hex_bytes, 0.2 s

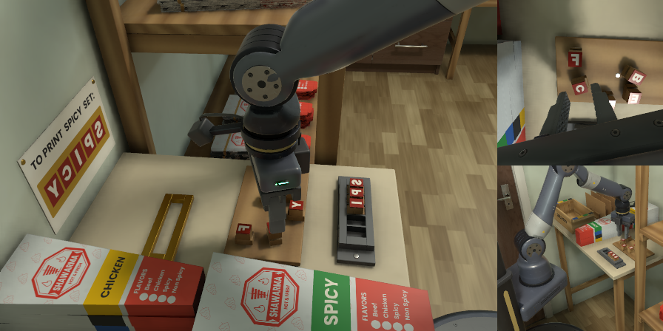R 9 439 417, 1 100 0, -17 0 99, 32. Base. Camera 500, -4 64 76, 100 6 0

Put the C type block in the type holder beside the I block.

7FD7F986E800800800B54800800800
